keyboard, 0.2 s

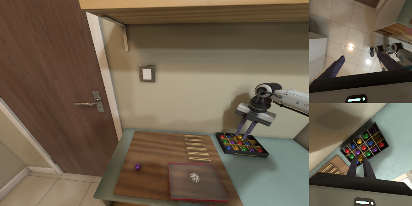R 466 426 395, -1 100 0, 62 1 -79, 21. L -445 334 -46, 0 100 0, 93 0 36, 128. Base. Head -21 30. Camera 530, 0 50 87, 100 0 0

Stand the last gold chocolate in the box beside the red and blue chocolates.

R> d47 w1 x2
